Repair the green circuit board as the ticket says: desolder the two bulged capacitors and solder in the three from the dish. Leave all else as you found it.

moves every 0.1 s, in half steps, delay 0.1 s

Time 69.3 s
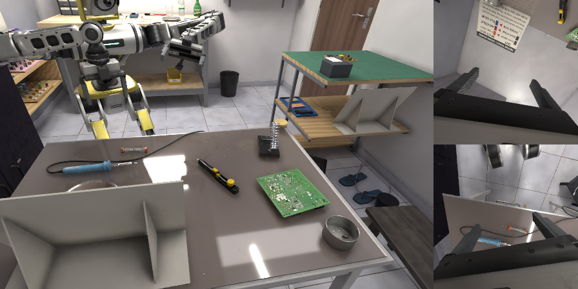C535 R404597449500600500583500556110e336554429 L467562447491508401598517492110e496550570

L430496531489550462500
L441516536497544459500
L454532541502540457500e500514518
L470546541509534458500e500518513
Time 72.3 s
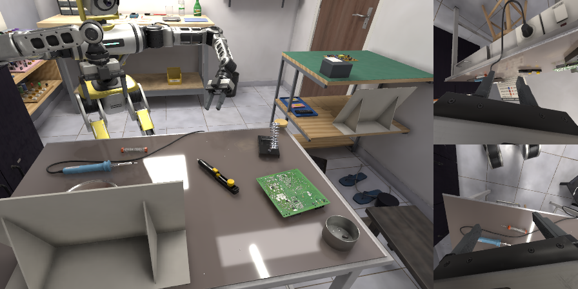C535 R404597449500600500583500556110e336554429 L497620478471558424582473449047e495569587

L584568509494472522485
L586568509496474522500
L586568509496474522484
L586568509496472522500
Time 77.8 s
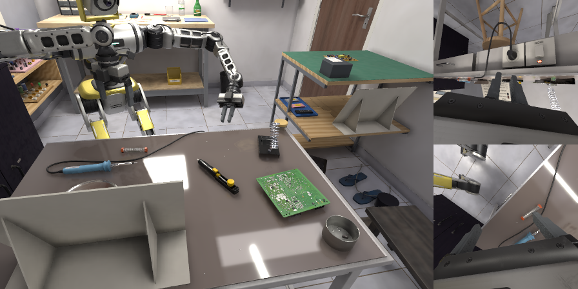C535 R413598447500600500589500455110e343550430 L507632481476554419590481461028e495575586

R517502497500560500500 L414426486504528478507
R517502497500560500500 L414426486504528478500
R516502499501560498500 L416424487505528476508
R516502499499560497500 L417424488505528476500
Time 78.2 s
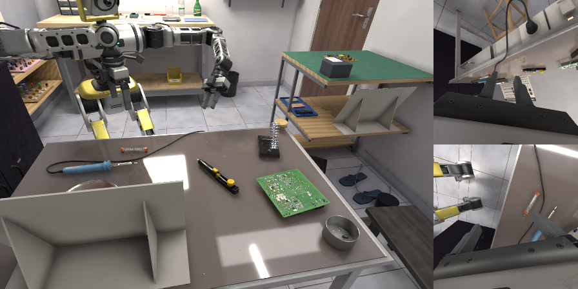C535 R416599447500600500560501420110e346549431 L488615478470561427575467442043e494569589

R517502497500558500484 L417424488504528478507
R517502497500558500500 L416426487506528478500
R516502499500560500484 L422432488505526480500
R516502499500560500500 L453458491501516487500e506476474
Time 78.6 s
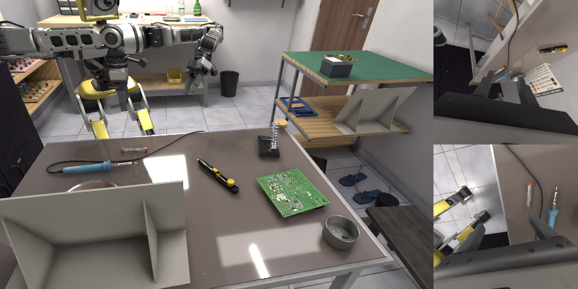C535 R420599446500600500518500402080e349548432 L469598476468569436554458427050e496564584

R517502497500560500484 L486486498
R517502497500560500500
R516502499500560500484
R517502497498560499500e514486509
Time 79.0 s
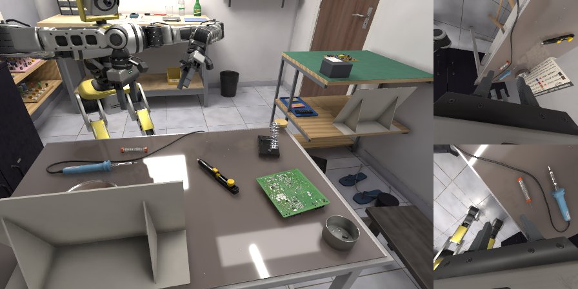C535 R424600446500600500472500404048e352547433 L466595475467571437549456425050e496561581

R515502496498554499500
R509500500500534500500
hold
hold
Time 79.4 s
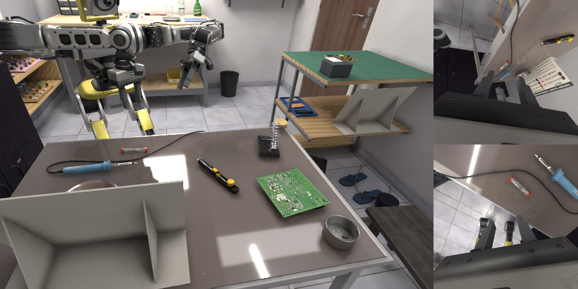C535 R426600445500600500443500418046e355545435 L466595475467571437550456425050e496561581

hold
B502500504
B507500511
B512500519
R501502498 B516500527
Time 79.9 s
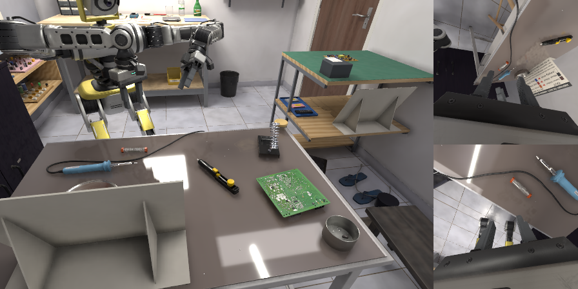C535 R428600445500600500444500417046e357545434 L467595476468571437551456426050e496561582

B521501535
R502500501 B525501542
B529501548
B532502554
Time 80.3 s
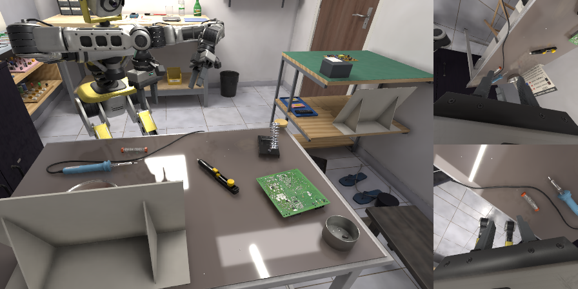C535 R444600444500600500453500412046e374545426 L479595479475571434558456431050e497561587

L502500501 B536502560
B539502565
B542503570
R502500501 B544503573
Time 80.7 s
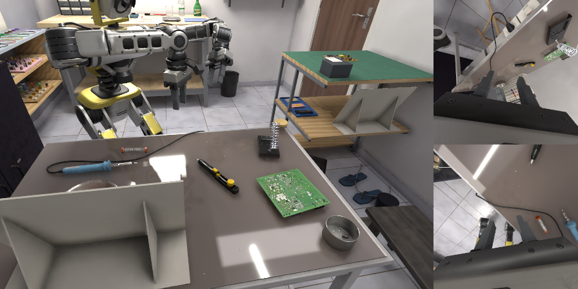C535 R471600447500600500470500405046e406545416 L499595488487571430570456443050e497561598

B545503576
L499500502 B547504579
L499500502 B548504581
B548504581
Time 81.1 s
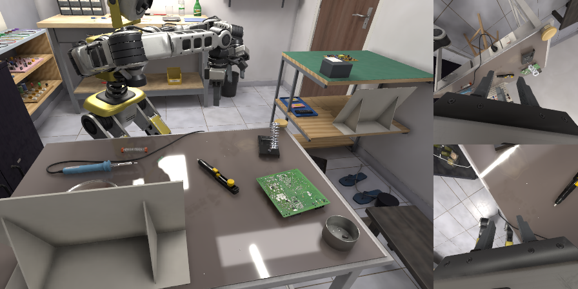C535 R504600458500600500493500400046e448545413 L522595504504571429581456461050e494561611

B548503581
B548503581
B547503579
B546504576
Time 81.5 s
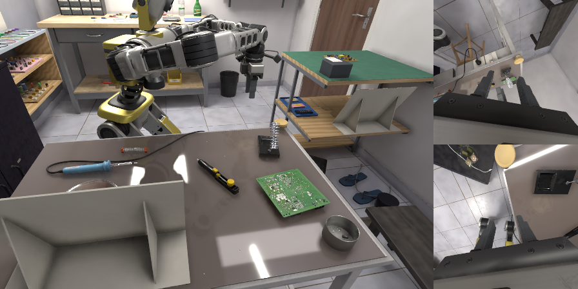C535 R535600478500600500518500402046e492545420 L541595527522571433588456482050e488561623

B544503573
B541503570
B539502566
B536502560
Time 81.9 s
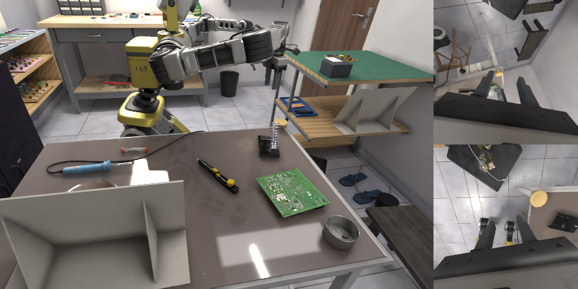C535 R559600502500600500540500408046e530545436 L554595552536571439590456503050e479561633

B533502554
B529502548
L501500498 B525501542
R499500497 B520500535
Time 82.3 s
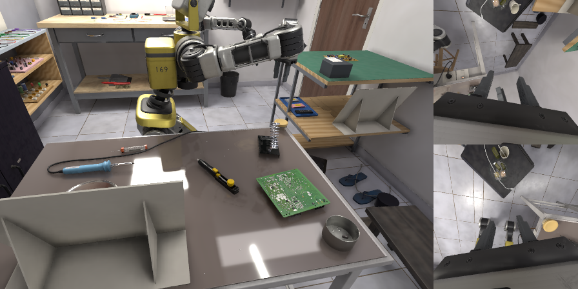C535 R572600524500600500555500417046e556545454 L559595572546571446588456518050e472561639

B516500528
B512500520
B507500512
R501500498 L501500498
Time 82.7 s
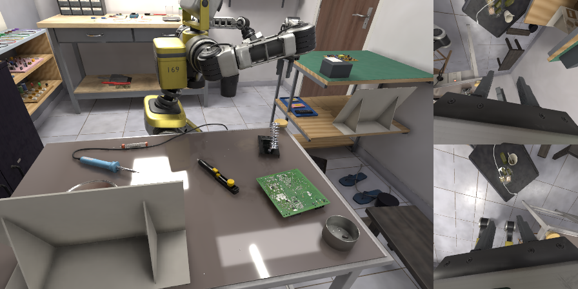C535 R578600536500600500562500422046e567545464 L560595582551571451586456526050e468561641

B500500496
B500500489
B500500483
B500500476
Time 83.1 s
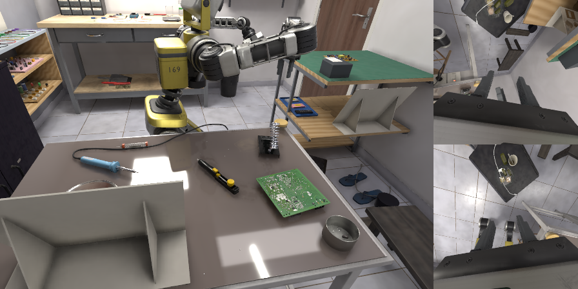C535 R579600535500600500562500421046e568545463 L561595581550571450586456525050e470561641

B500500470
R501500498 L501500498 B500500464
B500500458
B500500452
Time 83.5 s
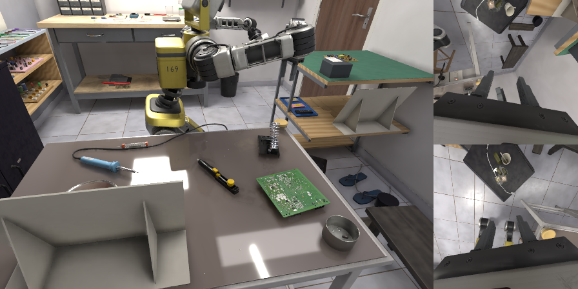C535 R580600525500600500555500416046e563545455 L567595572546571446588456518050e481561641

B500500446
B500500441
B500500437
B500500433
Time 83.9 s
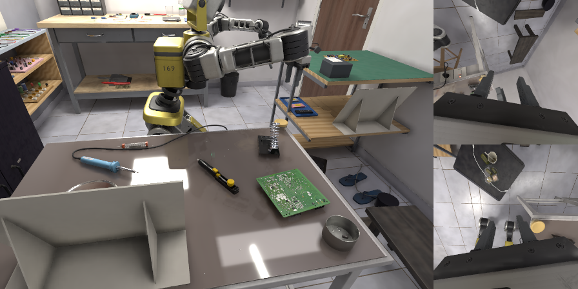C535 R581600506500600500540500408046e553545440 L576595555536571439590456503050e503561637

B500500429
R499500497 L501500498 B500500425
B500500423
B500500421
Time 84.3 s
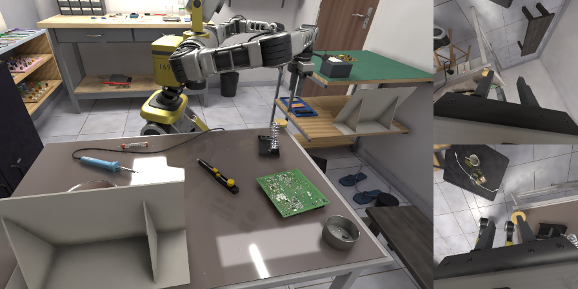C535 R577600481500600500519500402046e535545423 L583595530522571433588456483050e529561626

B500500419
B500500418
B500500417
B500500417
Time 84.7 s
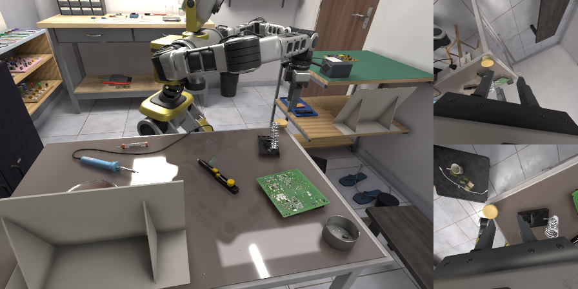C535 R567600455500600500494500400046e511545409 L585595501505571429582456462050e556561607

B500500418
B500500419
B500500421
B500500423
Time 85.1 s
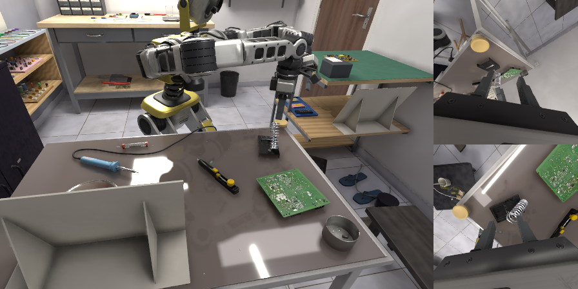C535 R549600432500600500469500405046e484545401 L579595472487571431569456442050e578561582

B500500426
B500500429
B500500432
R502500501 B500500436
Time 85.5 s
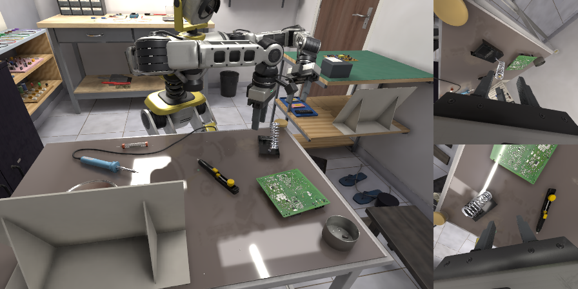C535 R529600415500600500448500414046e458545400 L567595447471571435554456428050e591561554

B500500441
B500500446
B500500452
L502500501 B500500458
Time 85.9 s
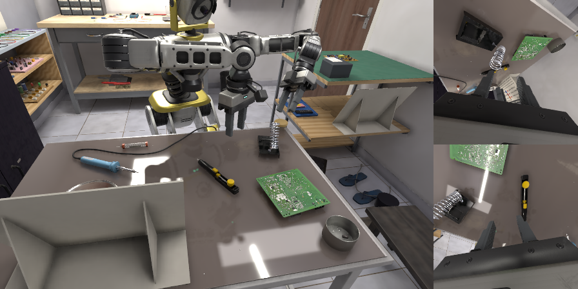C535 R511600405500600500433500426046e438545404 L553595430460571442540456419050e597561531

B500500463
B500500469
B500500476
R502500501 L501500503 B500500483
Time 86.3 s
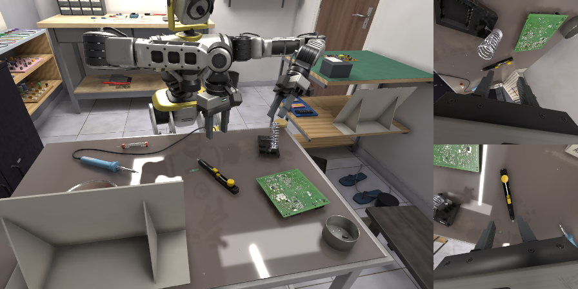C535 R498600401500600500425500434046e426545408 L544595421453571447530456415050e599561516

B500500489
hold
hold
hold
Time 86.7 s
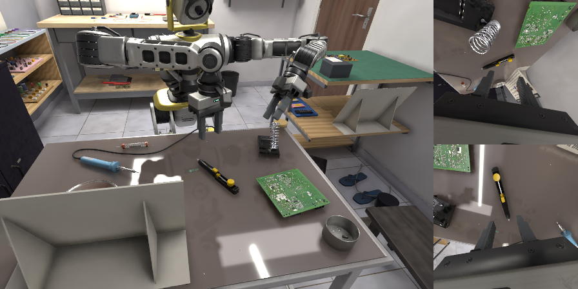C535 R494600400500600500423500437046e423545410 L540595418451571449527456414050e599561511

R516520479500498500500
R535540459
R540548452500496500500
R536542455
